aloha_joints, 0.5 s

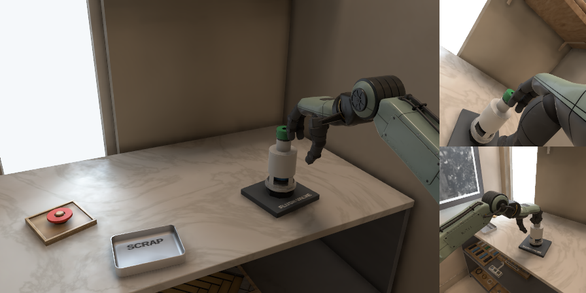R joints 4 -11 121 -2 -51 3, 568 -16 178, 36 -3 -93, 93 -9 36, 58, tips 20 15 148, 31 93 150, 8 92 149, -14 48 80. Torso joints 694. Base. Camera -132 484 550, 84 -35 -41, -38 -92 1
[0.062, -0.200, 2.107, -0.031, -0.895, 0.044, 0.51, 0.020, 0.015, 0.148, 0.031, 0.093, 0.150, 0.008, 0.092, 0.149, -0.014, 0.048, 0.080, 0.694, 0.000, 0.000, 0.000]

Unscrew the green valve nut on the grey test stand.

[0.062, -0.091, 2.009, -0.041, -0.907, 0.050, 0.55, 0.020, 0.015, 0.148, 0.031, 0.099, 0.150, 0.008, 0.097, 0.150, -0.014, 0.048, 0.080, 0.694, 0.000, 0.000, -0.001]
